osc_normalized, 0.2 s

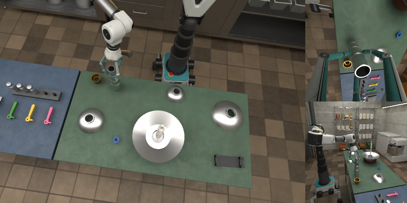R 408 -453 176, 18 -12 -98, 82 -53 22, 40, tips 0 -23 199, 24 14 199, -23 14 199. Base. Camera 913 -261 1105, -35 3 -93, -3 100 5

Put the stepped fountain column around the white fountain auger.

[0.000, -0.001, 0.132, 0.000, 0.000, 0.000, 0.71, 0.000, 0.000, 0.000, 0.000, 0.000, 0.000, 0.000, 0.000, 0.000, 0.000, 0.000, 0.000]
